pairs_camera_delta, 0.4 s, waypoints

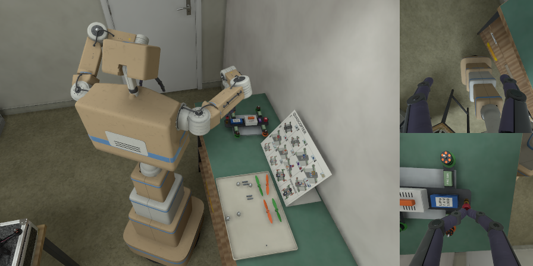R 171 -115 1663, 2 66 75, -100 6 -3, 0, tips 0 -7 146, 0 8 147. L -282 -271 1589, 1 66 75, 94 24 -23, 126, tips 0 75 146, 0 -74 147. Base. Camera 1293, -1 -66 -75

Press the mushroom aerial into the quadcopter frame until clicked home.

R: position x=+0 y=+7 z=+6 thumb thumb_x=+0 thumb_y=+5 thumb_z=-2 index index_x=+0 index_y=-7 index_z=-3 | L: position x=+0 y=+0 z=+0 | base forward=+0 left=+0 turn_left=+0.0
